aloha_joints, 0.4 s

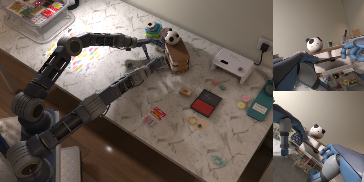R joints -26 76 32 48 20 -22 -32, 868 398 39, 44 51 -74, 75 23 61, 32, tips 13 10 92, 13 71 93, 5 37 62, -9 34 56. L joints 54 71 28 58 80 42 -89, 863 484 48, 59 -52 -62, -81 -32 -50, 81, tips 13 13 102, 18 -90 104, 3 -92 105, -11 -91 101. Torso joints 368. Camera 661 -829 1465, 3 60 -80, 99 -13 -6
[0.950, 1.246, 0.486, 1.008, 1.389, 0.732, -1.548, 1.00, 0.013, 0.013, 0.102, 0.018, -0.090, 0.104, 0.003, -0.092, 0.105, -0.011, -0.091, 0.101, -0.460, 1.321, 0.560, 0.844, 0.342, -0.392, -0.550, 0.39, 0.013, 0.010, 0.092, 0.013, 0.071, 0.093, 0.005, 0.037, 0.062, -0.009, 0.034, 0.056, 0.368]

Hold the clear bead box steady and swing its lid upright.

[0.949, 1.245, 0.487, 1.009, 1.390, 0.729, -1.548, 1.00, 0.013, 0.011, 0.103, 0.019, -0.091, 0.104, 0.002, -0.091, 0.104, -0.011, -0.092, 0.101, -0.457, 1.325, 0.566, 0.850, 0.327, -0.400, -0.543, 0.48, 0.012, 0.002, 0.092, 0.013, 0.071, 0.093, 0.005, 0.037, 0.062, -0.009, 0.034, 0.056, 0.368]
